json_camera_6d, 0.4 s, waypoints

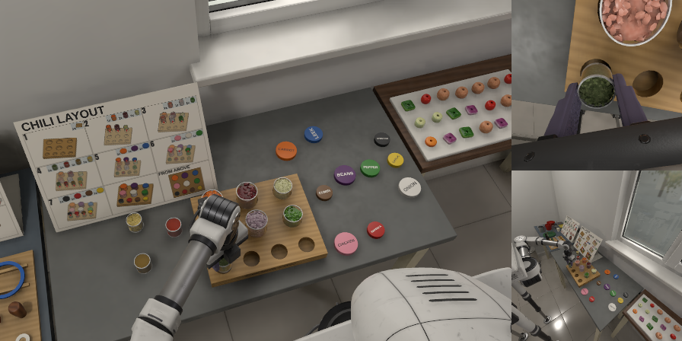R -75 206 1165, -3 54 84, 75 -55 37, 36. Base. Camera 1165, 3 -54 -84
{"arm": {"position": [-0.075, 0.206, 1.165], "rotation": [-0.663, -0.639, 0.390, 0.748, -0.547, 0.375], "gripper": 0.036}, "base": [0.000, 0.000, 0.000]}

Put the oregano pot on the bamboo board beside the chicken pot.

{"arm": {"position": [-0.076, 0.218, 1.185], "rotation": [-0.663, -0.639, 0.390, 0.748, -0.548, 0.374], "gripper": 0.027}, "base": [0.000, 0.000, 0.000]}
